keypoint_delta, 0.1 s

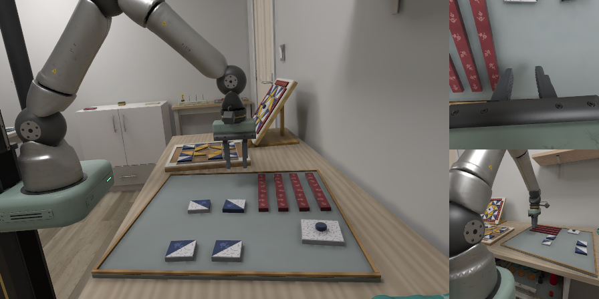R 15 257 761, 0 100 0, -100 0 6, 34. Base. Camera 337, -2 27 96, 100 7 0

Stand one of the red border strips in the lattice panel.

R530500458499500500499500502 B500500500
